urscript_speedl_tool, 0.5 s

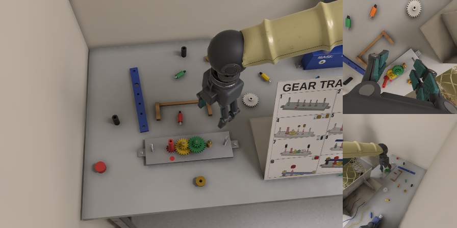R 106 696 378, 0 100 0, 63 0 -78, 65. Camera 829, -2 89 46, 100 2 0

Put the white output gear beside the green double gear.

speedl(in_tool([0.204, -0.016, 0.045, -0.01, -0.01, -1.21]), a=5)
rq_move(107)
